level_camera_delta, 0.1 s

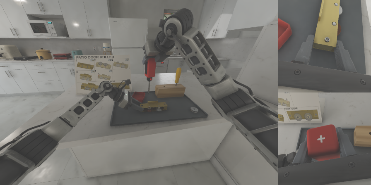R 49 79 475, -29 59 76, 94 0 35, 42. L 6 314 422, 81 58 10, 12 0 -99, 40. Base. Camera 349, 0 47 88, 100 0 0

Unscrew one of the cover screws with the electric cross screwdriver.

R471519467500498500490 L500500500500500500490 B500500500
